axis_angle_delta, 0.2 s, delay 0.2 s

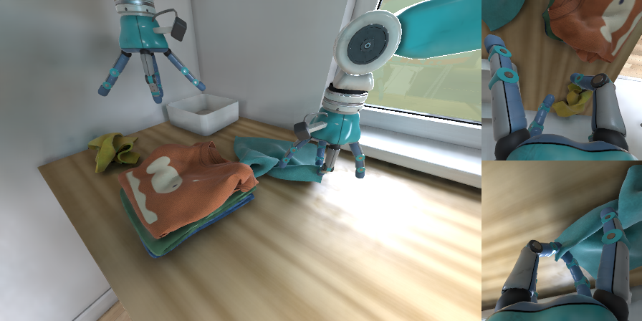R 449 -164 48, 0 0 -100, 98 -22 0, 2, tips 0 -9 120, 75 0 122, 0 6 119, -75 0 122. L 543 175 173, -4 -1 -100, -95 -32 4, 39, tips 0 26 123, 93 0 112, 0 -26 123, -96 0 109. Base. Head 0 35. Camera 165 0 268, 82 0 -58, 0 -100 0

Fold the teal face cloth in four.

right position: -3.2 -3.9 0.0; rotation: 0.00 0.05 1.00 6.5; gripper: 0.0; thumb: 0.0 1.1 -0.7; index: 0.0 0.0 0.0; middle: 0.0 -1.5 -0.9; ring: -0.1 0.0 0.0
left position: 0.0 0.0 0.0; gripper: 3.9; thumb: 0.0 0.0 0.0; index: 0.3 0.0 -0.3; middle: 0.0 0.0 0.0; ring: 0.0 0.0 0.0
base: 0.0 0.0 0.0
head: 0.0 0.1
